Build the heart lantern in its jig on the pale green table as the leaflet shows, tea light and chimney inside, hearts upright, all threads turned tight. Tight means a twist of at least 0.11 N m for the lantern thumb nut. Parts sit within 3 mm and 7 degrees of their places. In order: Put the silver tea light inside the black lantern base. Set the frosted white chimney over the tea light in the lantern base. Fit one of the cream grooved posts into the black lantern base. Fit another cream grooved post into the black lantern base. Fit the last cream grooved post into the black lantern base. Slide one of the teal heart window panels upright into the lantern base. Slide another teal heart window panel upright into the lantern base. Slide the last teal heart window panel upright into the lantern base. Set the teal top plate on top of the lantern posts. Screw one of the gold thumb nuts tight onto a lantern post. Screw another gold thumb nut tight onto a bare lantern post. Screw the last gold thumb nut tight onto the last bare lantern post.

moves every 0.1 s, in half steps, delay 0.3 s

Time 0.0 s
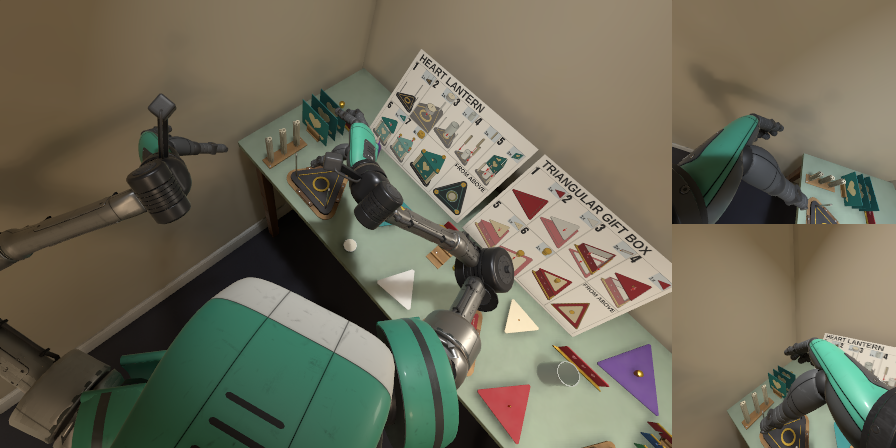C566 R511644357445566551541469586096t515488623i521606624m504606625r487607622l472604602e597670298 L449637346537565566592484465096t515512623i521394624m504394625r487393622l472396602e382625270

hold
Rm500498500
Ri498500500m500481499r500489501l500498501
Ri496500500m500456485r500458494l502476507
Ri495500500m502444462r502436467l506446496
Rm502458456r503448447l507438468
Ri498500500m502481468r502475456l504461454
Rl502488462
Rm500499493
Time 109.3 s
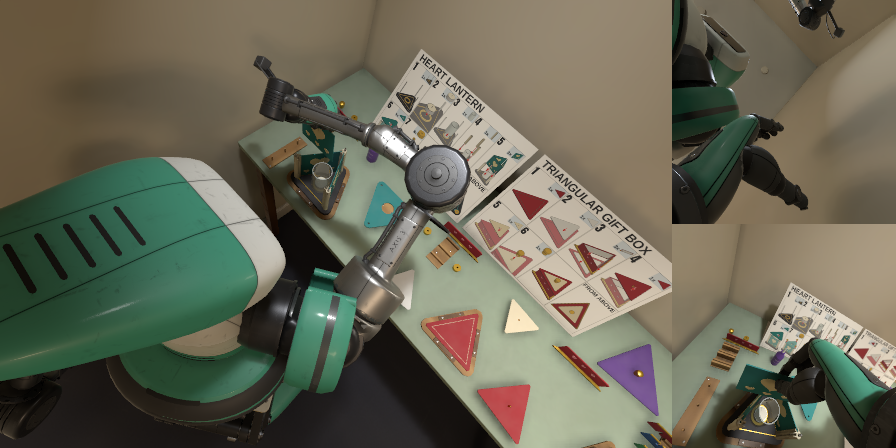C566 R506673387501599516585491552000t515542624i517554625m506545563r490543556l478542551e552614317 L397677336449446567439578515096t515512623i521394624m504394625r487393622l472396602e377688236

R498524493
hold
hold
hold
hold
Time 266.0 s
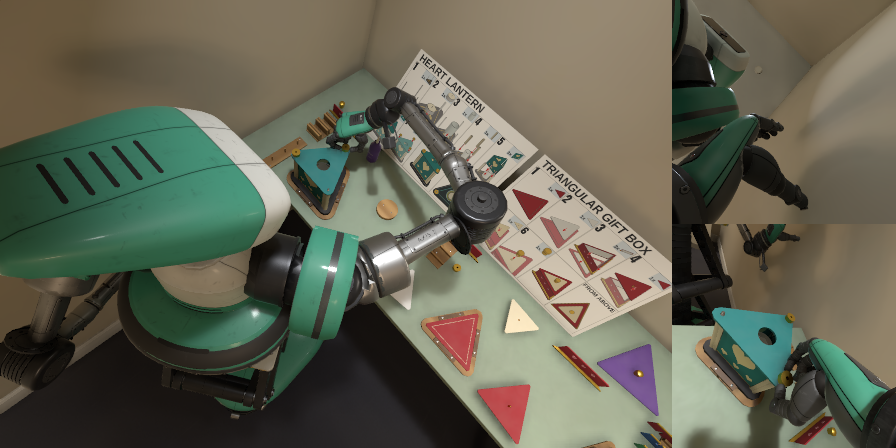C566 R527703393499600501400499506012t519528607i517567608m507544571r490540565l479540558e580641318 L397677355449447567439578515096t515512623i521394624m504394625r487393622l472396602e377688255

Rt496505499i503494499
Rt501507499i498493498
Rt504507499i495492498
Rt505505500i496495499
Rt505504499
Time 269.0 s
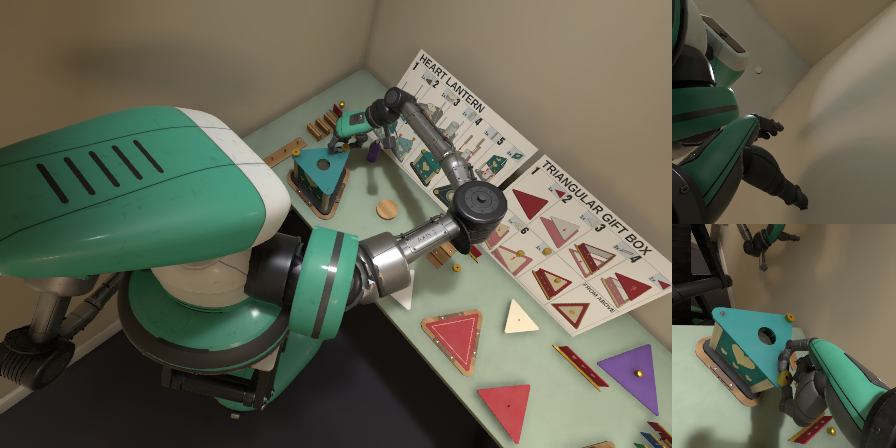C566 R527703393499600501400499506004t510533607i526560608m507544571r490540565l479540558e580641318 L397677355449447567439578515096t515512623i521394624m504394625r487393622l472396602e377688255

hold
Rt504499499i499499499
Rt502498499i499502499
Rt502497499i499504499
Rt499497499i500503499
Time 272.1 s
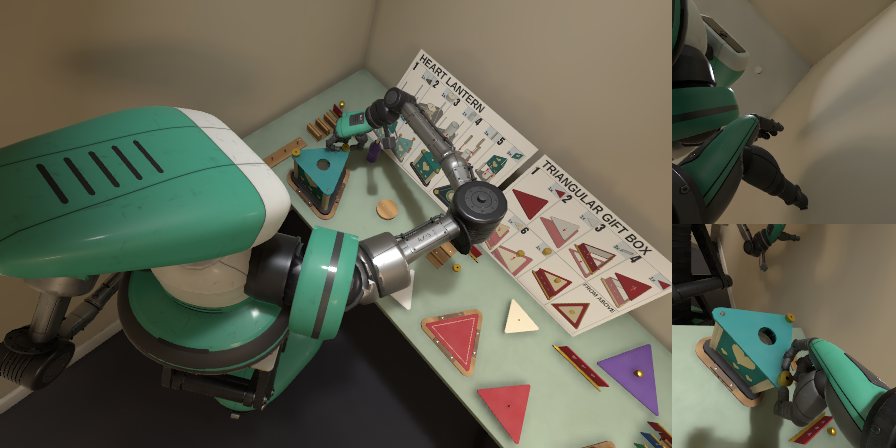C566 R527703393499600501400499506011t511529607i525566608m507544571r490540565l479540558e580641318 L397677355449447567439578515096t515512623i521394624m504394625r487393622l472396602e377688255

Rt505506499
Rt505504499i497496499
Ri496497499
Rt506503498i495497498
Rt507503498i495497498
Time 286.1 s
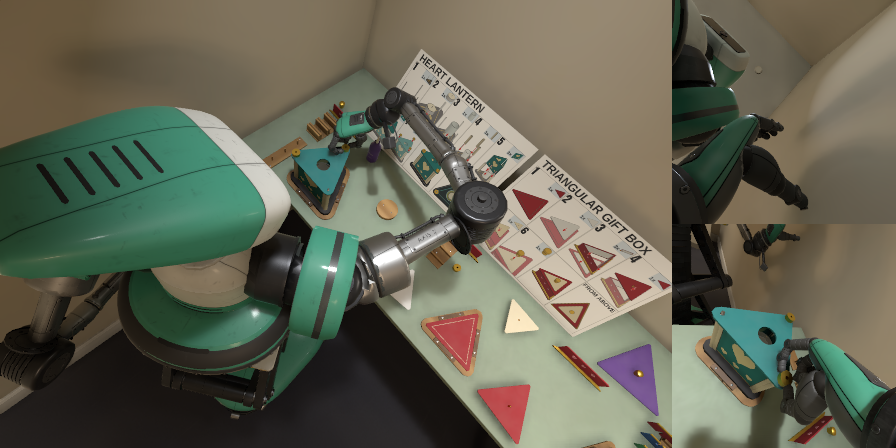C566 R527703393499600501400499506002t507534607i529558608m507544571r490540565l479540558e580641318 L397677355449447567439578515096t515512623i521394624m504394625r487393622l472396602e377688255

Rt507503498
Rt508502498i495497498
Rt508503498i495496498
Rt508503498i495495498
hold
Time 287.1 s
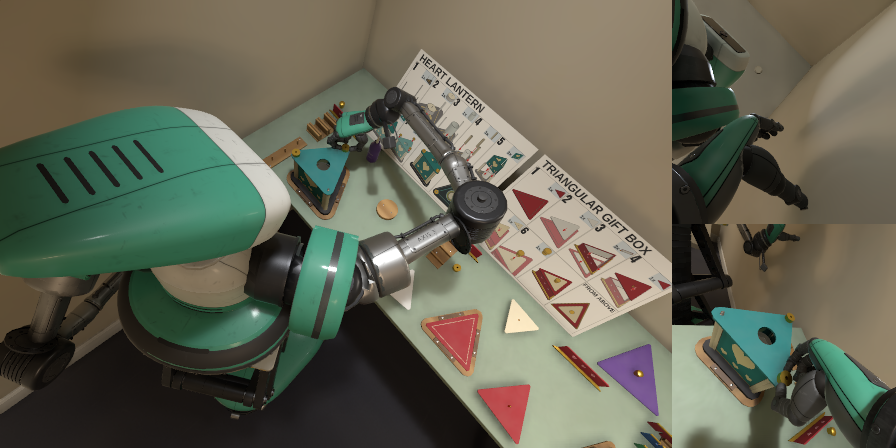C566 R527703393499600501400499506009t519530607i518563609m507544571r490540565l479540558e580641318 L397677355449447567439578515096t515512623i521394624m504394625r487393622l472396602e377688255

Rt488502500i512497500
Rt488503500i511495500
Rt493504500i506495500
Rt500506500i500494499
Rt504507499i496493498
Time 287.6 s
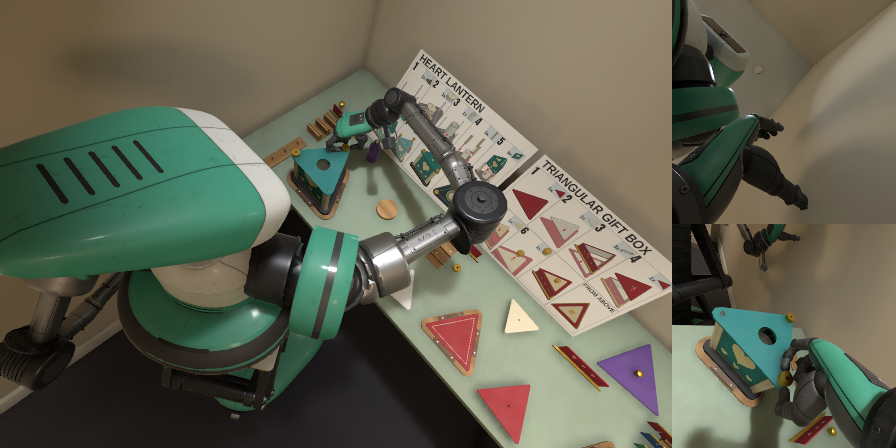C566 R527703393499600501400499506011t510529607i527565608m507544571r490540565l479540558e580641318 L397677355449447567439578515096t515512623i521394624m504394625r487393622l472396602e377688255

Rt506506499i496494498
Ri497496499
Rt505503498i497496498
Rt505503498i495497498
Rt507503498i495497498
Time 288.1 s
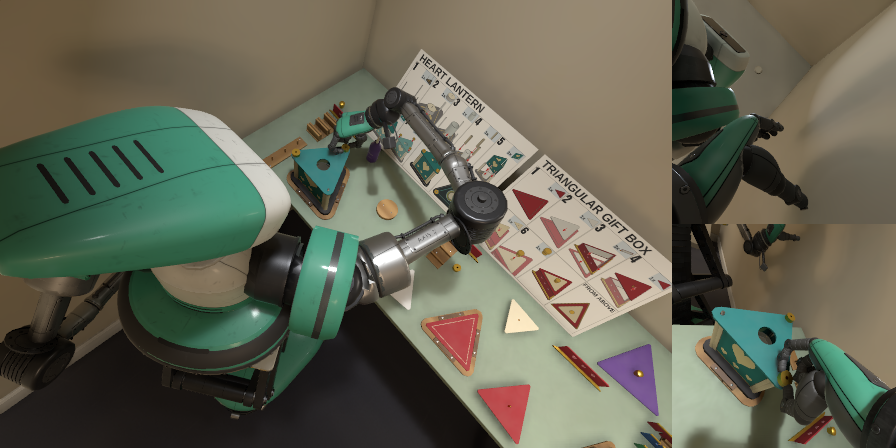C566 R527703393499600501400499506002t508534607i528559608m507544571r490540565l479540558e580641318 L397677355449447567439578515096t515512623i521394624m504394625r487393622l472396602e377688255

Rt507503498i494497498
Rt508503498i495496498
Rt508503497i495495497
Rt507504497
Rt504499499i498499499
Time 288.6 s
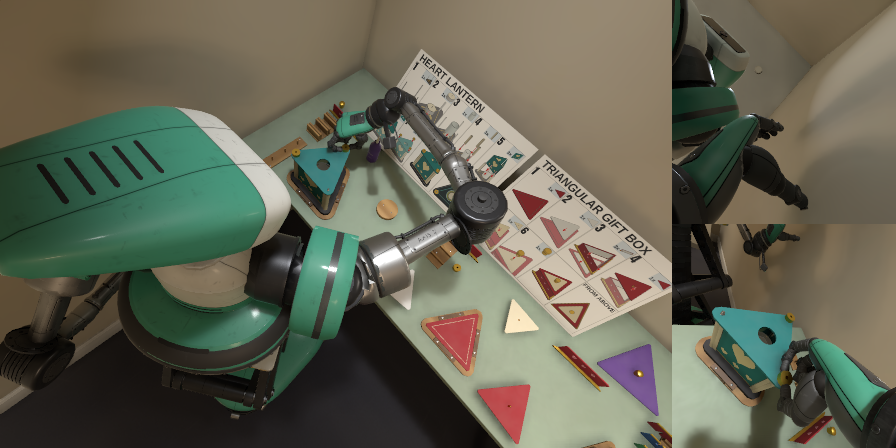C566 R527703393499600501400499506005t512533607i523562609m507544571r490540565l479540558e580641318 L397677355449447567439578515096t515512623i521394624m504394625r487393622l472396602e377688255

Rt502498499i499502499
Rt502497499i500504500
Rt500497500
Rt494499500i505501500
Rt489501500i510498500
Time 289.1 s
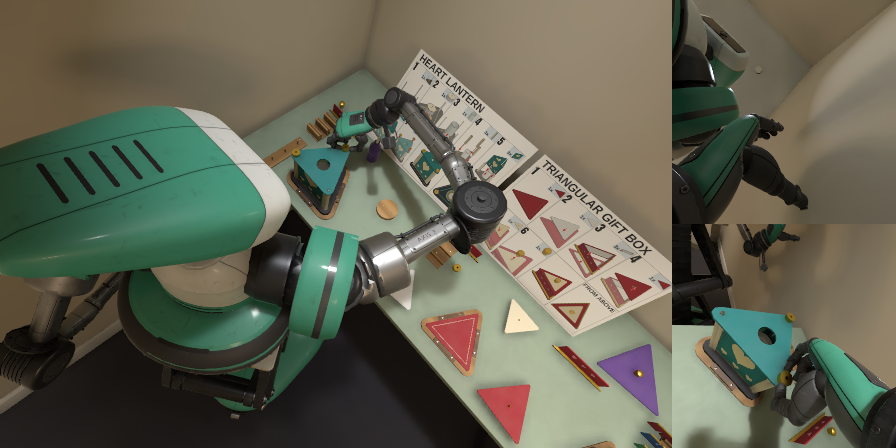C566 R527703393499600501400499506010t519530607i518564608m507544571r490540565l479540558e580641318 L397677355449447567439578515096t515512623i521394624m504394625r487393622l472396602e377688255

Rt486503500i512496500
Rt491503500i508495500
Rt497505500i502494499
Rt503507499i497493498
Rt505508499i496493498
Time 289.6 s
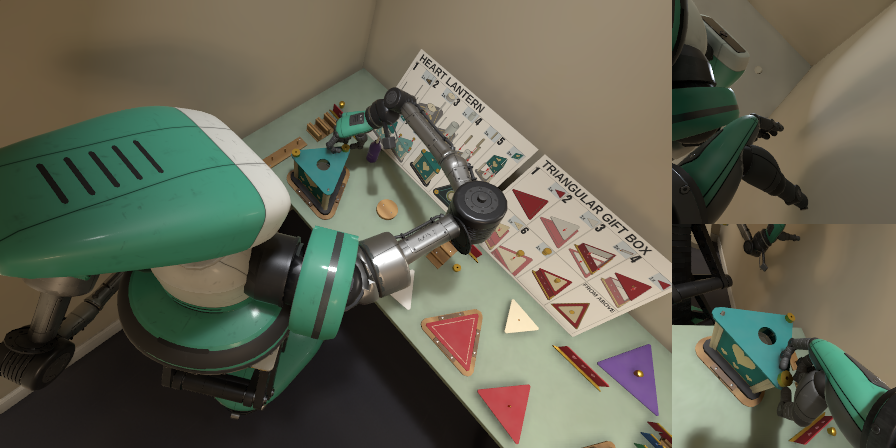C566 R527703393499600501400499506010t507530607i529564608m507544571r490540565l479540558e580641318 L397677355449447567439578515096t515512623i521394624m504394625r487393622l472396602e377688255

Rt505505499i496495499
Ri497496499
Rt506503498i496497498
Rt506503498i495497498
Rt508503498i495497498
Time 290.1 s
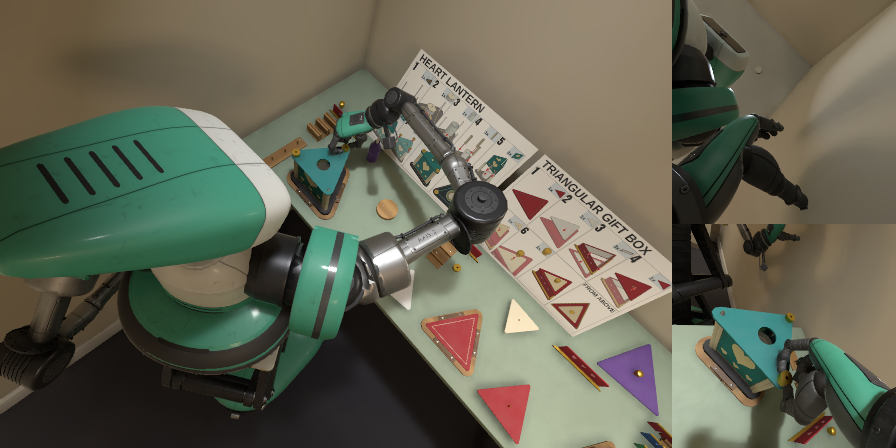C566 R527703393499600501400499506002t508534607i528559608m507544571r490540565l479540558e580641318 L397677355449447567439578515096t515512623i521394624m504394625r487393622l472396602e377688255

Rt508503498i495497498
Rt508503497i495496497
Rt507503497i496495497
Rt506504497
Rt503498499i499500499
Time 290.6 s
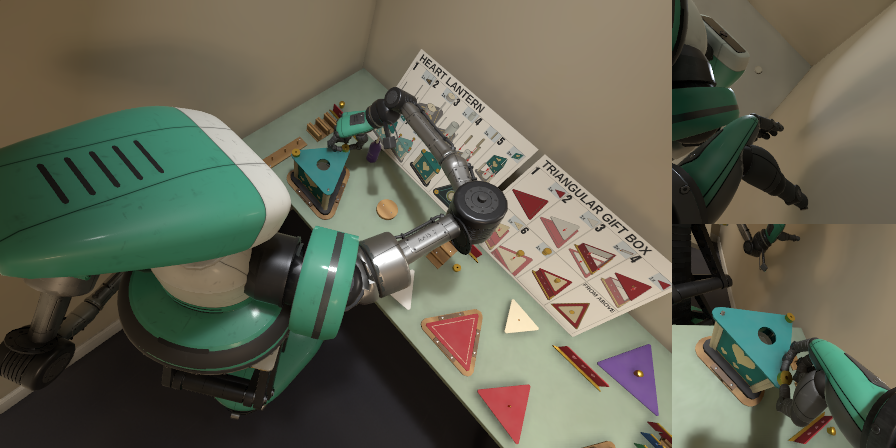C566 R527703393499600501400499506006t514532608i522562609m507544571r490540565l479540558e580641318 L397677355449447567439578515096t515512623i521394624m504394625r487393622l472396602e377688255

Rt502497499i499503499
Rt501497500i499504500
Rt497498500i503503500
Rt491500500i509500500
Rt487502500i512497500
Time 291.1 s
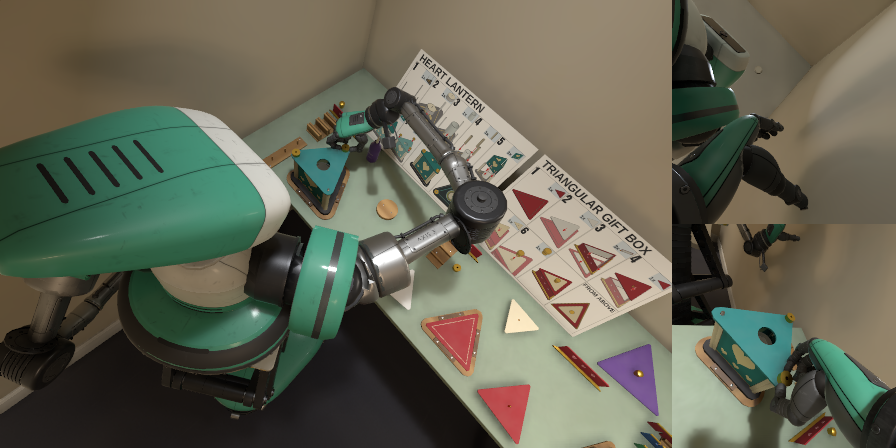C566 R527703393499600501400499506010t520529606i518565608m507544571r490540565l479540558e580641318 L397677355449447567439578515096t515512623i521394624m504394625r487393622l472396602e377688255

Rt488503500i510495500
Rt494504500i504494500
Rt501506499i499493499
Rt505508499i496493498
Rt505506499i496494498
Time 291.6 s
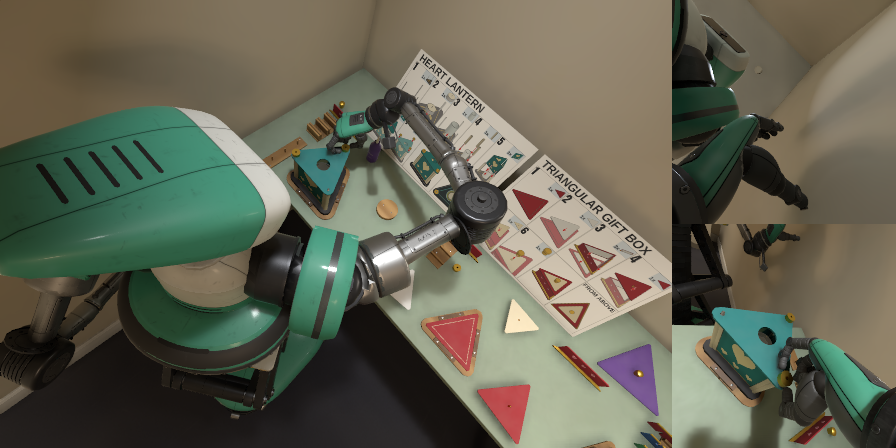C566 R527703393499600501400499506009t506530607i530563608m507544571r490540565l479540558e580641318 L397677355449447567439578515096t515512623i521394624m504394625r487393622l472396602e377688255

Rt504504499
Rt505503498i496497498
Rt506503498i495497498
Rt507503498i494498498
Rt508502498i495497498
Rt508503498i495496498
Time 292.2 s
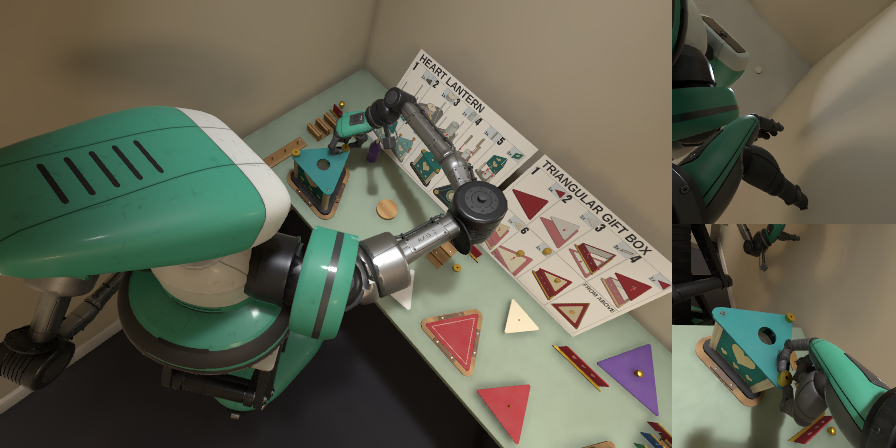C566 R527703393499600501400499506003t508534607i528559608m507544571r490540565l479540558e580641318 L397677355449447567439578515096t515512623i521394624m504394625r487393622l472396602e377688255

Rt507503497i496495497
Rt506504497
Rt503504498
Rt502501499i500498499
Rt502498499i499502499
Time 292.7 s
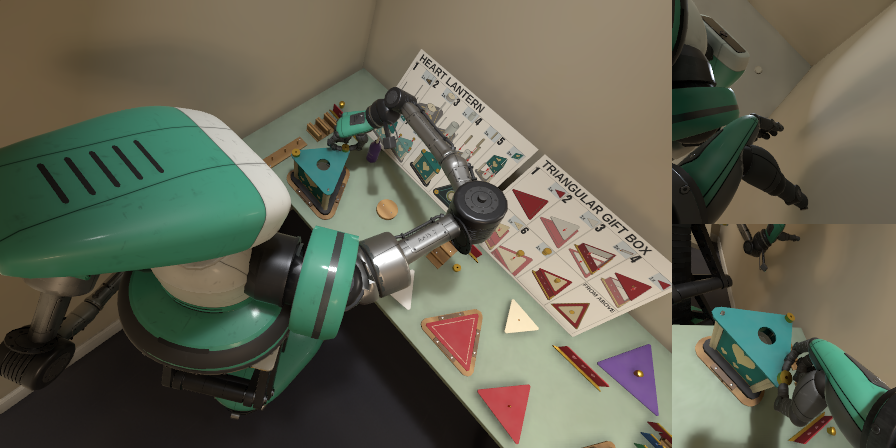C566 R527703393499600501400499506007t516532607i520563609m507544571r490540565l479540558e580641318 L397677355449447567439578515096t515512623i521394624m504394625r487393622l472396602e377688255

Rt502497500i499504500
hold
Rt500498500
Rt499499500i501501500
hold
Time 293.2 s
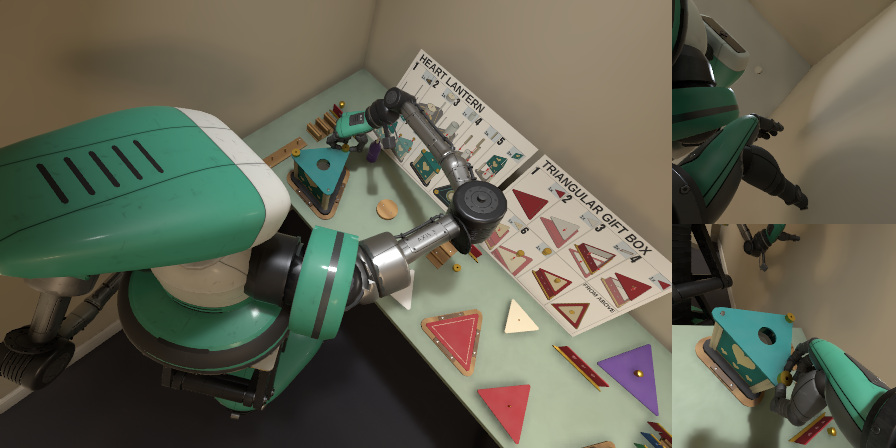C566 R527703393499600501400499506010t520529606i517565608m507544571r490540565l479540558e580641318 L397677355449447567439578515096t515512623i521394624m504394625r487393622l472396602e377688255

Ri499500500
Rt498499500i499501500m500499503r500500501l500500501
hold
Rt499502500i501498500l500499501
Rt500505500i501495500
Ri501495500
Ri500495500
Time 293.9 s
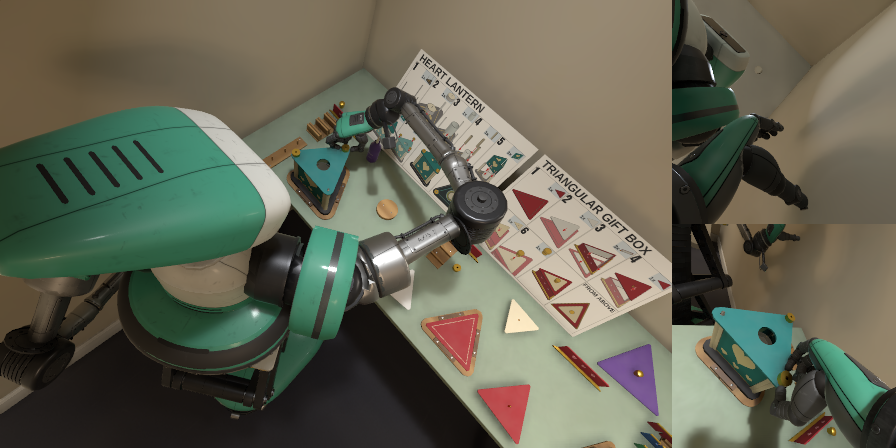C566 R527703393499600501400499506014t518526607i517568608m507543573r490540565l478540559e580641318 L397677355449447567439578515096t515512623i521394624m504394625r487393622l472396602e377688255

Rt500499499i500498499
Rt500501498i501497498m500500498r500500498l501500498
Rt500502498i501497497m500500497r500500497
Rt500504498i501496498m500500497l501501497
Ri500496499m500500497r500500497
Rt500503499m500500497r500500497l500500498
Rm500500497l500500498
Ri501495498m500500497r499500497l500500498
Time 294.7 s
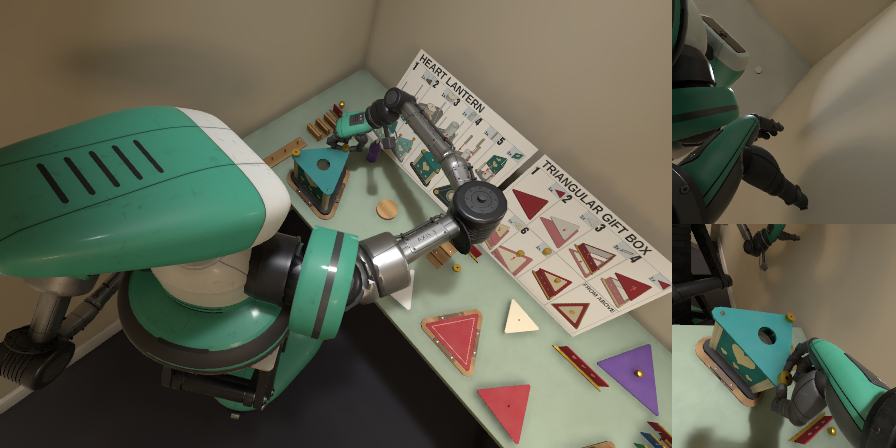C566 R527703393499600501400499506008t518530606i518563608m507543571r491540563l479540557e580641318 L397677355449447567439578515096t515512623i521394624m504394625r487393622l472396602e377688255

hold
Rm500500497r500501498l500501498
hold
hold
Rm500501499r499501499l500501499
hold
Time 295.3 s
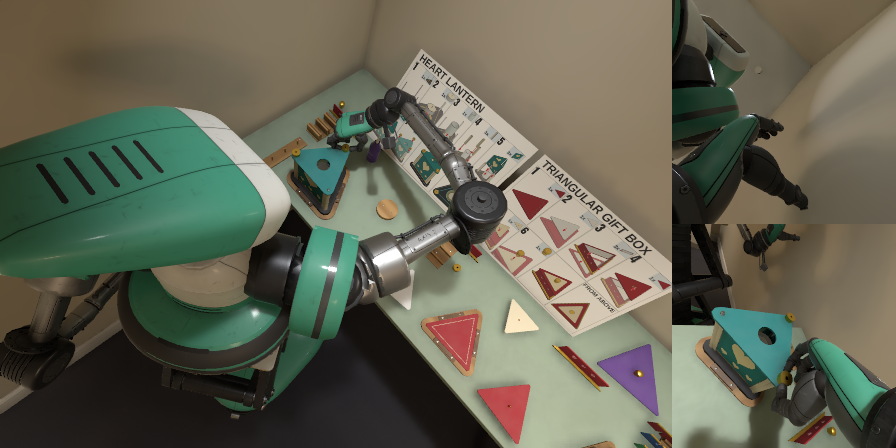C566 R527703393499600501400499506008t518530606i518563608m507544565r490541558l479540553e580641318 L397677355449447567439578515096t515512623i521394624m504394625r487393622l472396602e377688255

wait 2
Ri500498499m500500501r500500501l500500501
Rt500499500i500504500m500500502r500499502
Rt500497500i501505500m500500503r500499503l500499502
Rt496498500i505503500m500500503l501499502
Rt491500500i509500500m500500503r500500502l501499502
Rt488502500i511496500r500500502
Rt490503500i508495500m500500502l500500501
Rt495504500i503495500l500500501
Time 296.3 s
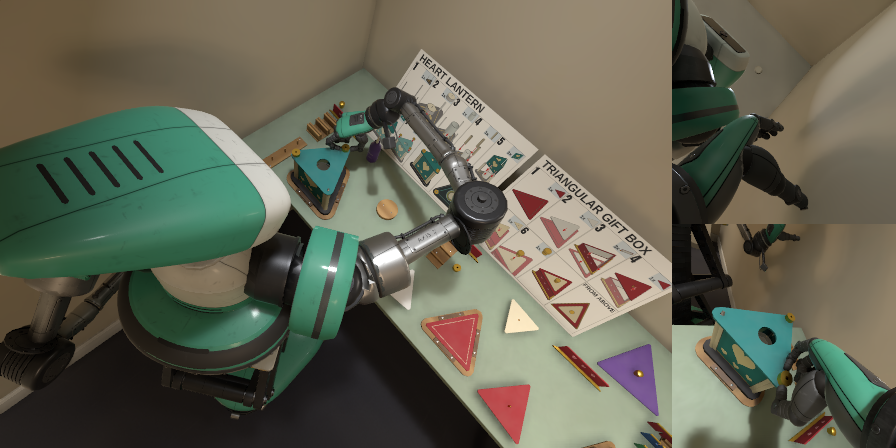C566 R527703393499600501400499506013t516528606i521567608m507544567r490541560l478541554e580641318 L397677355449447567439578515096t515512623i521394624m504394625r487393622l472396602e377688255

Rt501506499i498494499r500500501l500500501
Rt505508499i496493498m500500501
Rt505505499i496494498r500500501
Rt505504499r500500501l501500501
Rt505503499i496497499
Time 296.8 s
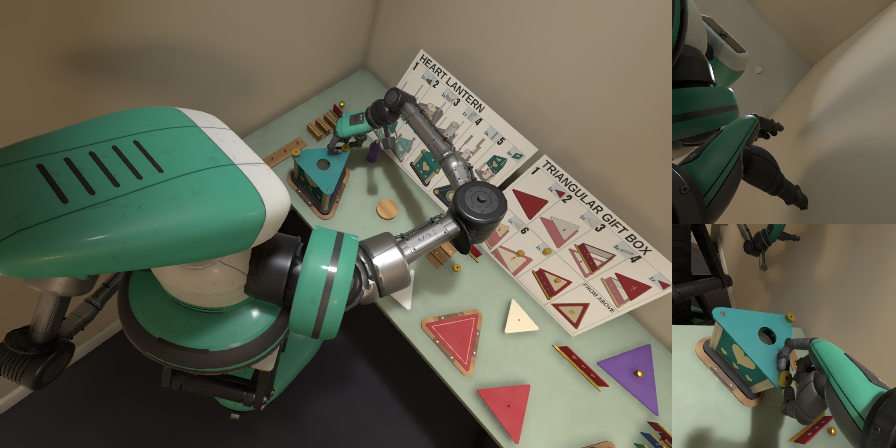C566 R527703393499600501400499506004t506533606i529560608m507544570r490541562l478540556e580641318 L397677355449447567439578515096t515512623i521394624m504394625r487393622l472396602e377688255

Rt506502498i496498498
Rt507502498i495498498
Rt508502498i495497498m500500501
Rt508502498i495496498
Rt508503498i496496498
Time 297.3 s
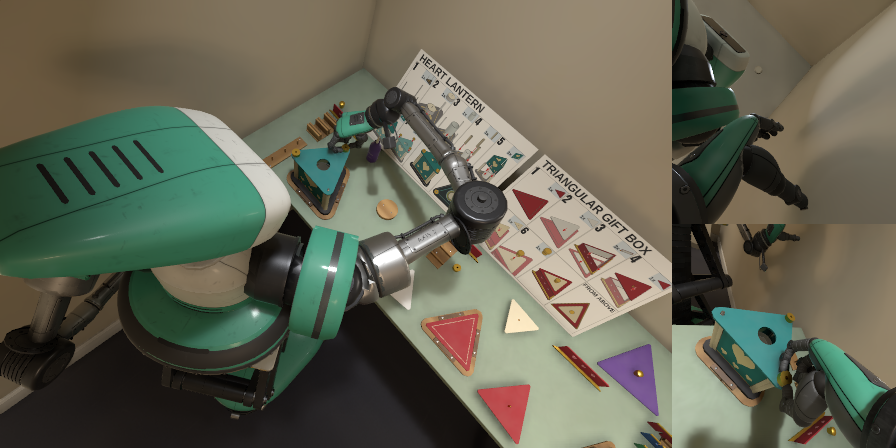C566 R527703393499600501400499506004t509534607i525561608m507544570r490541563l479540557e580641318 L397677355449447567439578515096t515512623i521394624m504394625r487393622l472396602e377688255

hold
Rt503498499i498500499r500500501
Rt503497499i499503499
Rt502496499i499504499
Rt498498500i501503500
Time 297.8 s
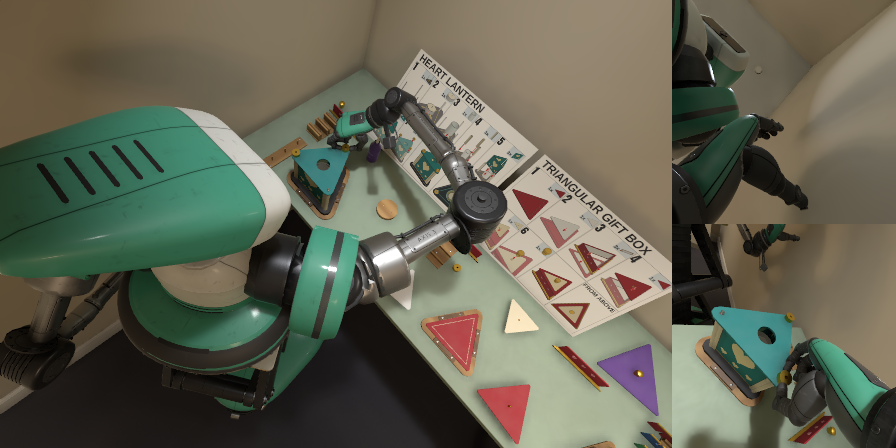C566 R527703393499600501400499506007t518531607i518563609m507544571r490541563l479540557e580641318 L397677355449447567439578515096t515512623i521394624m504394625r487393622l472396602e377688255

Rt492499500i507501500
Rt487502500i511498500
Rt487503500i512496500
Rt492504500i506495500
Rt499506499i501494499
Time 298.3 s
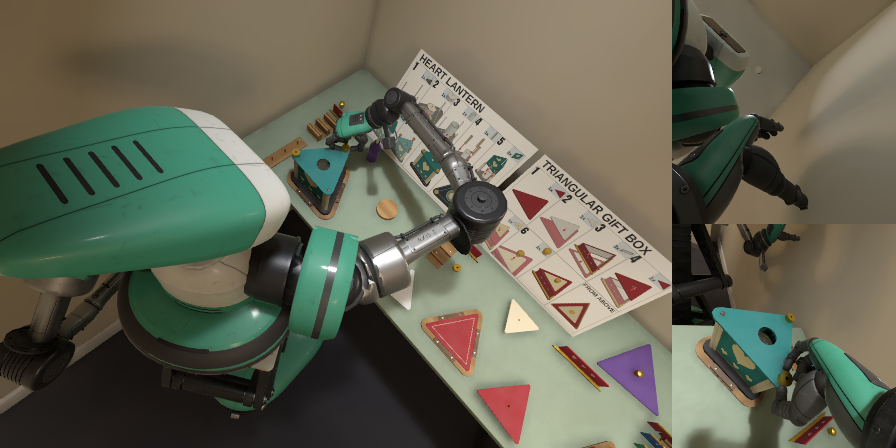C566 R527703393499600501400499506013t515528606i522567608m507544571r490541564l479540557e580641318 L397677355449447567439578515096t515512623i521394624m504394625r487393622l472396602e377688255

Rt504507499i496492499
Rt505507499i496493499
Rt505504499
Rt505503499i496497498
Rt506502499i496498498
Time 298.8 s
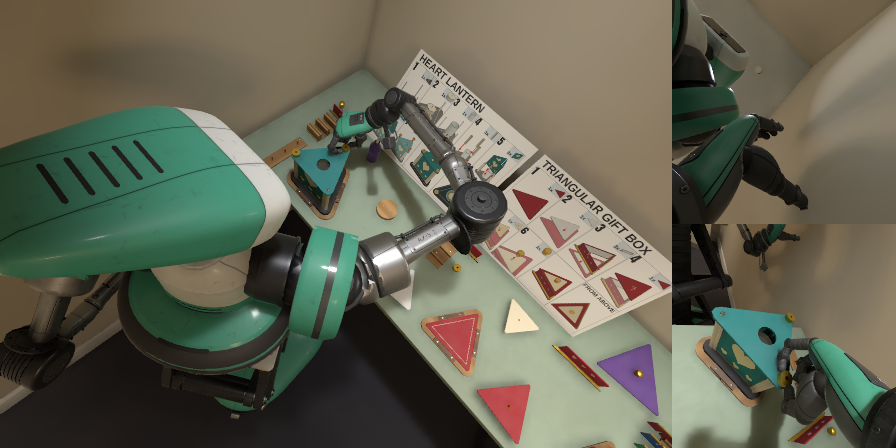C566 R527703393499600501400499506002t506534606i528559608m507544571r490541564l479540557e580641318 L397677355449447567439578515096t515512623i521394624m504394625r487393622l472396602e377688255

Rt507502498i495498497
Rt508502498i495498498
Rt508502498i494497498
Rt508502498i495496498
Rt507503498
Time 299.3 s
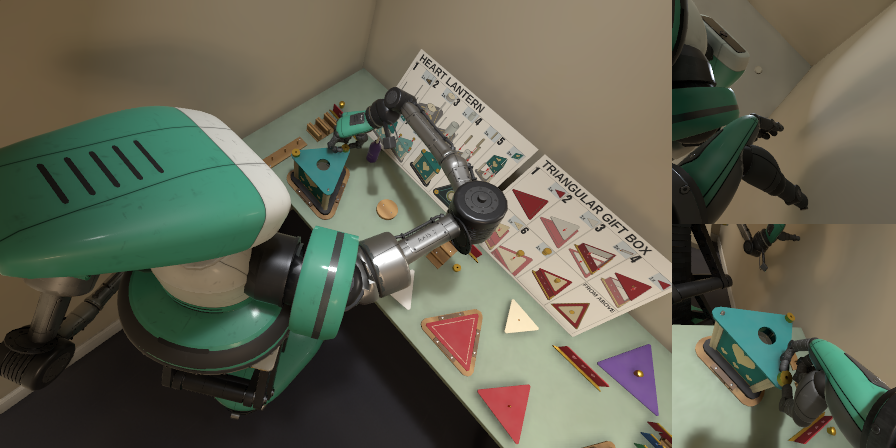C566 R527703393499600501400499506004t510534607i525561608m507544571r490541564l479540557e580641318 L397677355449447567439578515096t515512623i521394624m504394625r487393622l472396602e377688255

hold
Rt503498499i499502499
Rt502496499i499505500
Rt500497499
Rt495498500i505502500
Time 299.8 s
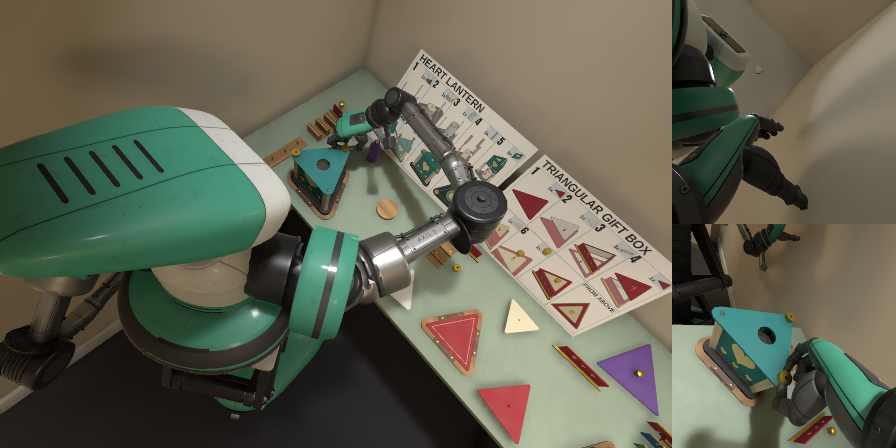C566 R527703393499600501400499506007t518531607i518563608m507544571r490541564l479540557e580641318 L397677355449447567439578515096t515512623i521394624m504394625r487393622l472396602e377688255

Rt489501500i510498500
Rt486502501i512496500
Rt490504500i509495500
Rt496505500i503494499
Rt503507499i498493499
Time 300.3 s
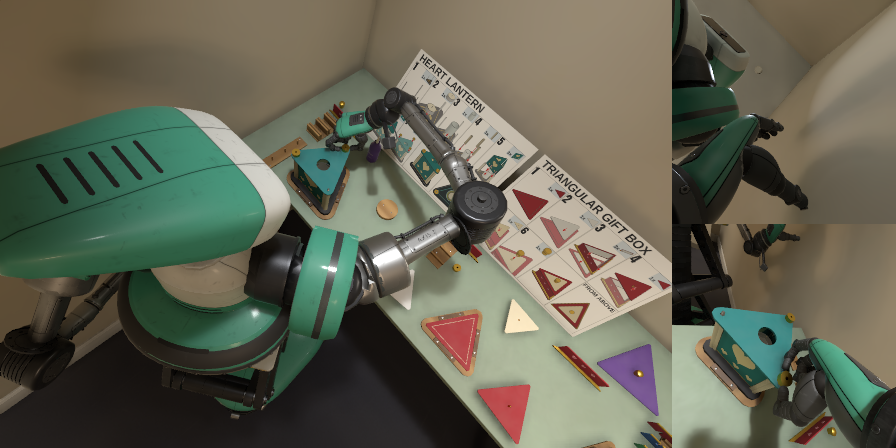C566 R527703393499600501400499506012t512528606i525566608m507544571r490541564l479540557e580641318 L397677355449447567439578515096t515512623i521394624m504394625r487393622l472396602e377688255

Rt505507499i495493498
Rt505505499
Rt505503499
Rt505503498i496497498
Rt506502498
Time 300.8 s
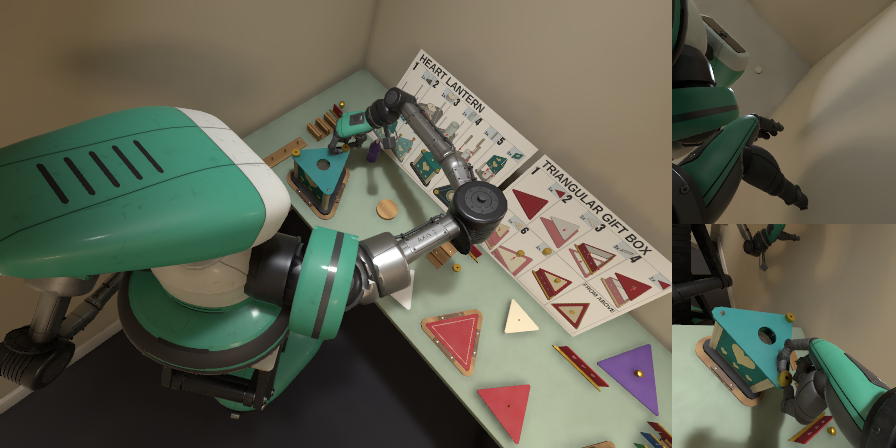C566 R527703393499600501400499506002t507534607i528559608m507544571r490541564l479540557e580641318 L397677355449447567439578515096t515512623i521394624m504394625r487393622l472396602e377688255

Rt508502498i495498498
Rt508502498i494497498
Rt508502498i494497498
Rt508503498
hold
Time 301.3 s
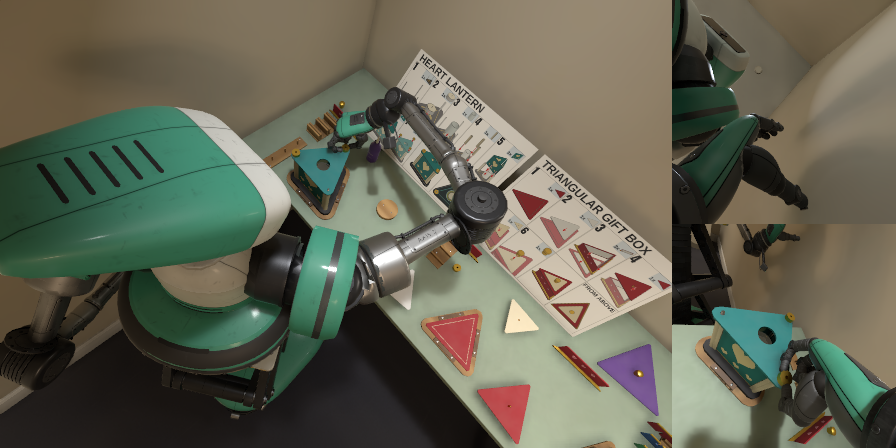C566 R527703393499600501400499506005t511533607i524562608m507544571r490541564l479540557e580641318 L397677355449447567439578515096t515512623i521394624m504394625r487393622l472396602e377688255

Rt504498500i499500500
Rt503497499i499504499
Rt502496499
Rt497498499i502503499
Rt491499500i508500500
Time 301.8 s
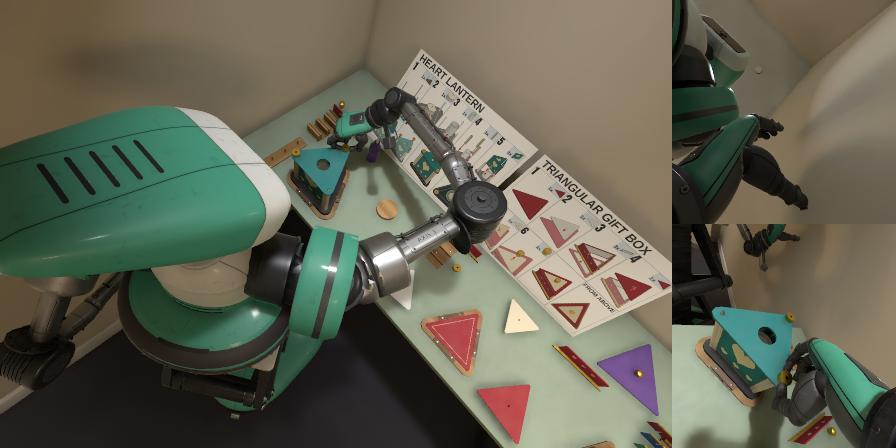C566 R527703393499600501400499506008t518531607i518564609m507544571r490541564l479540557e580641318 L397677355449447567439578515096t515512623i521394624m504394625r487393622l472396602e377688255

Rt487502500i512497500
Rt488503500i511496500
Rt494504500i505495500
Rt500506500i499494500
Rt504507499i496492499
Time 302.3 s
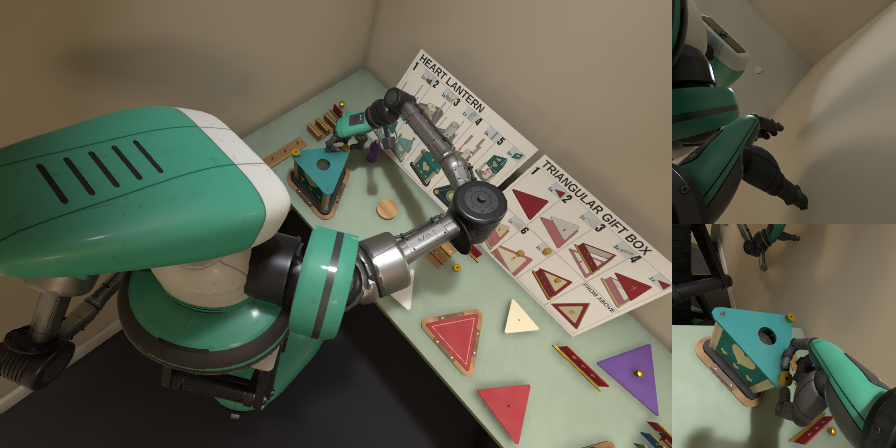C566 R527703393499600501400499506011t509529606i527565608m507544571r490541564l479540557e580641318 L397677355449447567439578515096t515512623i521394624m504394625r487393622l472396602e377688255

Rt505506499i496494498
hold
Rt505503499i497497498
Rt505503498i496497498
Rt506502498i495498498
Rt507502498i495498498
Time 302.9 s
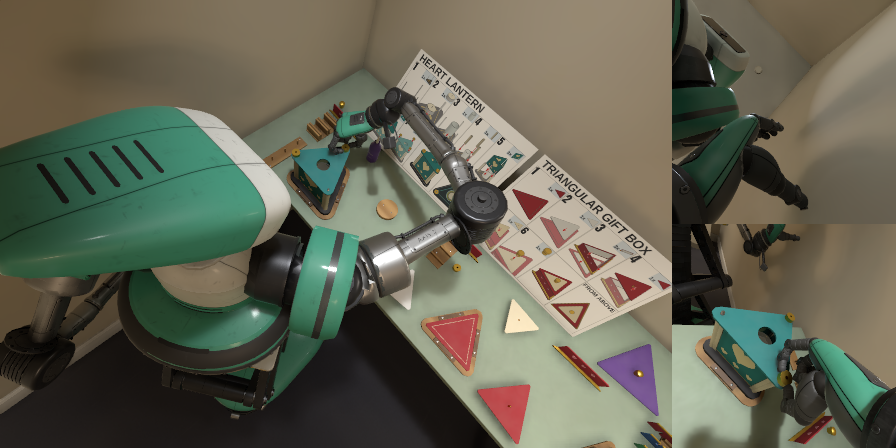C566 R527703393499600501400499506002t507534607i528559608m507544571r490541564l479540557e580641318 L397677355449447567439578515096t515512623i521394624m504394625r487393622l472396602e377688255

Rt508502498i495497498
Rt508502498i496496498
Ri496496498
Rt504497500i497500500
Rt503497499i499503499
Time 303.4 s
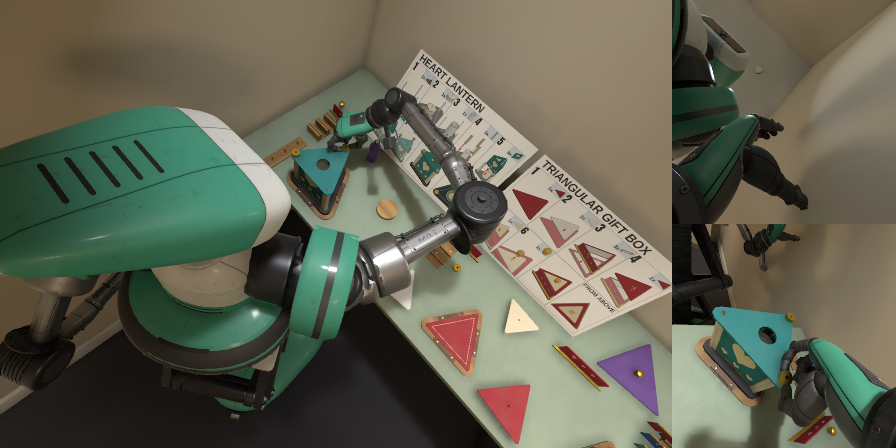C566 R527703393499600501400499506005t511533607i523562608m507544571r490541564l479540557e580641318 L397677355449447567439578515096t515512623i521394624m504394625r487393622l472396602e377688255

Rt502496499i500505499
Rt500497499i502504499
Rt495499500i506501500
Rt491501500i510497500
Rt489503500i510495500
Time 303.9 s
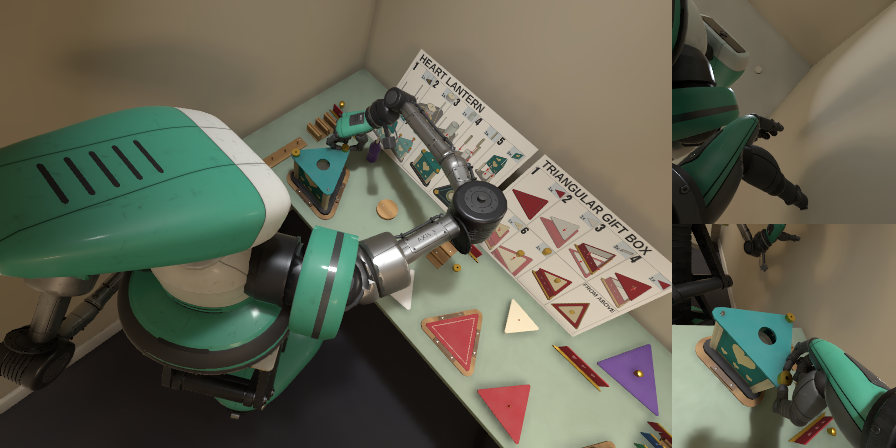C566 R527703393499600501400499506011t516529606i519566608m507544571r490541564l479540557e580641318 L397677355449447567439578515096t515512623i521394624m504394625r487393622l472396602e377688255

Rt493504500i506495500
Rt498505500i500495500
Rt503507499i496493499
Rt505507499i495493498
Rt505505499
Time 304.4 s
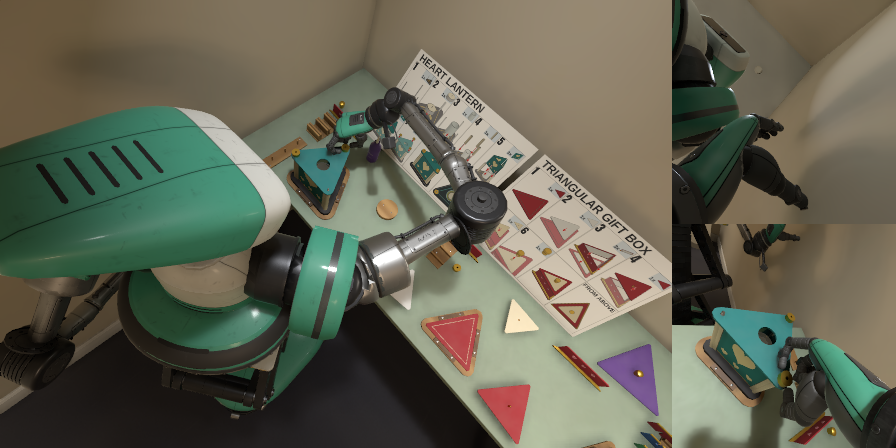C566 R527703393499600501400499506008t505530606i531563608m507544571r490541564l479540557e580641318 L397677355449447567439578515096t515512623i521394624m504394625r487393622l472396602e377688255

hold
Rt504504499i497496498
Rt505504498i497497498
Rt505503498
Ri497497498
Rt505503498
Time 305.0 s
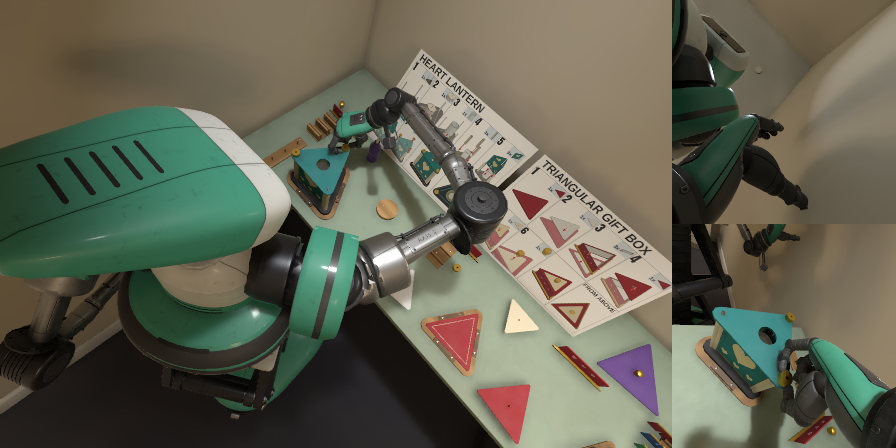C566 R527703393499600501400499506003t507534607i528559608m507544571r490541564l479540557e580641318 L397677355449447567439578515096t515512623i521394624m504394625r487393622l472396602e377688255

hold
Ri497496498
Rt502502498i498497498
Rt500498499i500501499
Rt499496500i502504500
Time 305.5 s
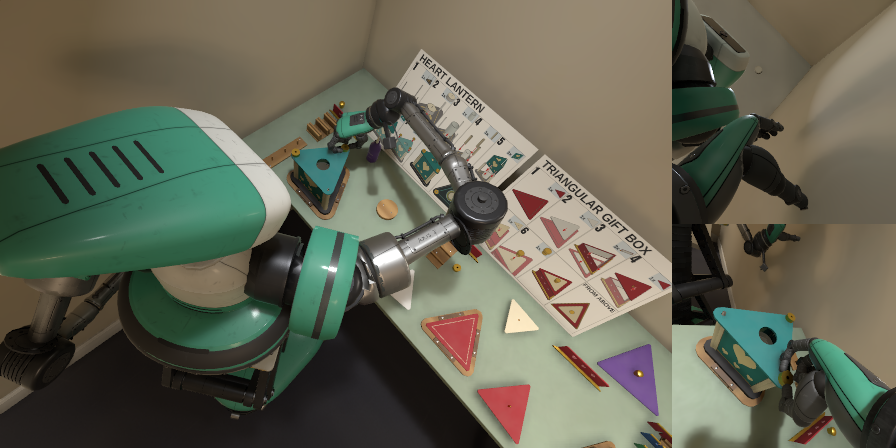C566 R527703393499600501400499506004t510534606i526561608m507544571r490541564l479540557e580641318 L397677355449447567439578515096t515512623i521394624m504394625r487393622l472396602e377688255

Rt500496500
Rt503497500i499504500
Rt506498500i495503500
Rt508498500i493502500
Rt499500500i501500500
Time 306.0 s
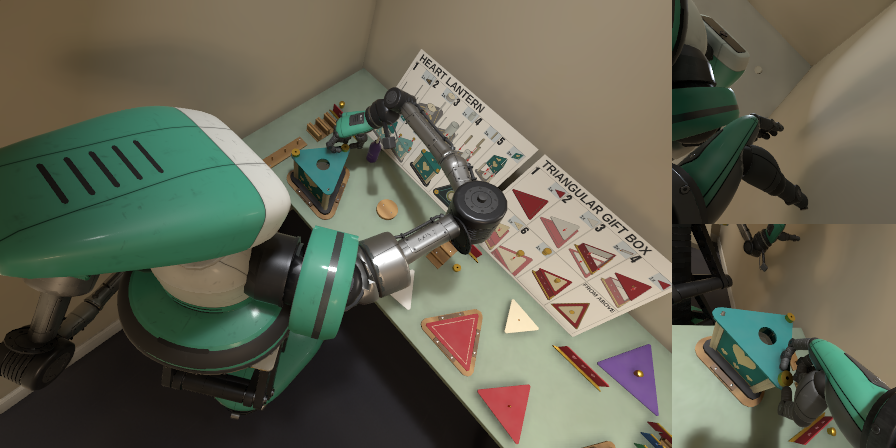C566 R527703393499600501400499506010t509530606i526565608m507544571r490541564l479540557e580641318 L397677355449447567439578515096t515512623i521394624m504394625r487393622l472396602e377688255

Rt500499500i499501500m500500501
Rt501498500i496501499m500499503r500500502l500499501
hold
Rt503500500i497499499l500500502
R499500502i499499500l500500501
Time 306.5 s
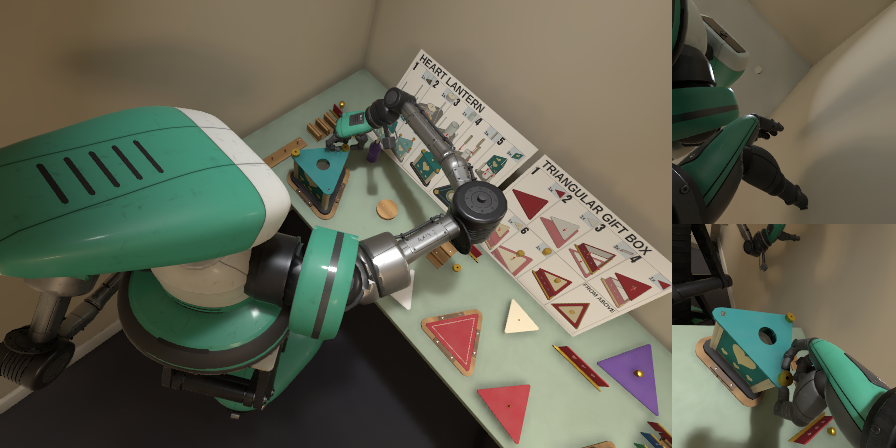C566 R527703393499600501400499506013t514528606i522568608m507544572r490541564l479540557e580641318 L397677355449447567439578515096t515512623i521394624m504394625r487393622l472396602e377688255

Rt501504500i500496500l500500501
Rt500505500i500496500
Rt500504500i500495500
Rt500498500i501495500
Rt501502498i501496498r500500499
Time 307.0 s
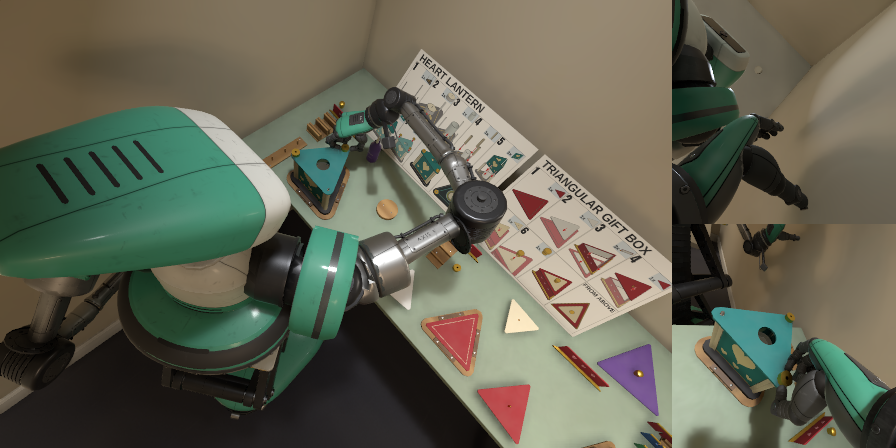C566 R527703393499600501400499506011t517528606i517566608m507543574r490541566l478539559e580641318 L397677355449447567439578515096t515512623i521394624m504394625r487393622l472396602e377688255

Rt501509496i502491495m500500497r500500497l501500498
Rt501514494i502488493
Rm500500497r500500497l501501497
R500498500500502500500t501515494i502486493m500500497r500500497
R500498500500508500500t502516493i503485492m500500497l501500498
R500500500500512500500t502517492i503484491m500500497r500500497l500500498
R500500500500516500500m500500497l500500498
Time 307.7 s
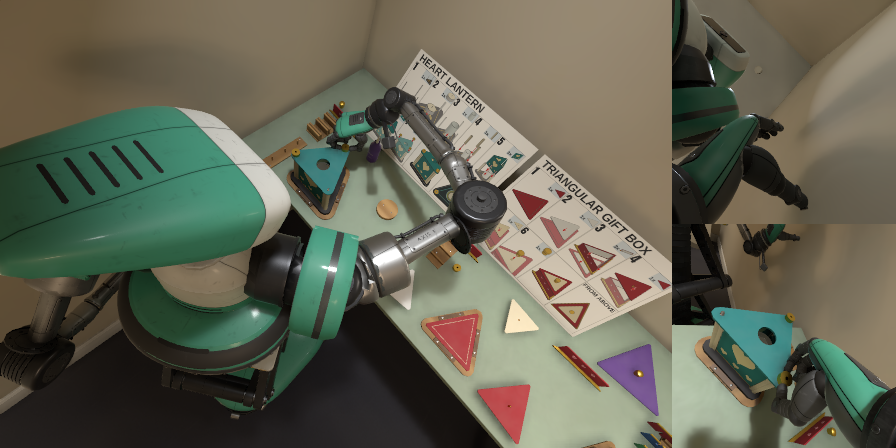C566 R527703393499600501400499506008t518530606i518563608m507543571r490541563l479540557e580641318 L397677355449447567439578515096t515512623i521394624m504394625r487393622l472396602e377688255

R500500500500518500500m500500497r500501497l500500498
R500500500500514500500m500500497r500501497l500501498
R500500500500510500500
R500500500500508500500m500501498r500501498l500501498
R500500500500508500500
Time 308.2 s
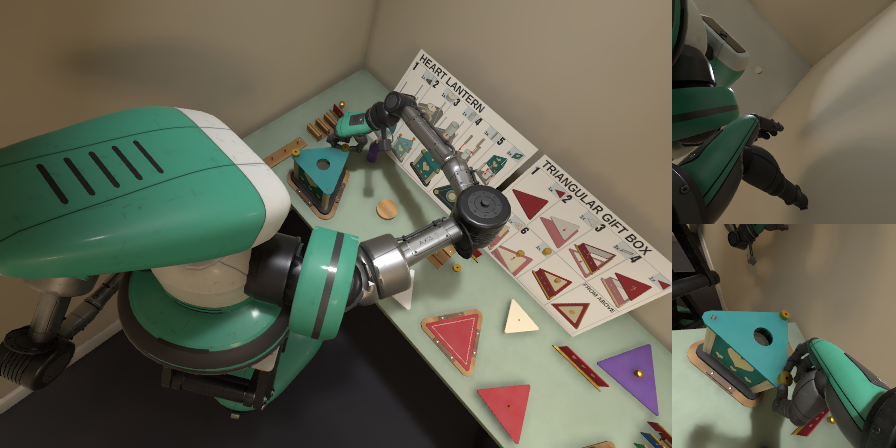C566 R527703393499600501402499518008t517530606i518563608m507543566r490541559l479540554e581641316 L397677355449447567439578515096t515512623i521394624m504394625r487393622l472396602e377688255

R500500500500506500500
R500500500500506500500m500501499r500501499
R500500500500508500500
R500500500500508500500
R500500500500496500500
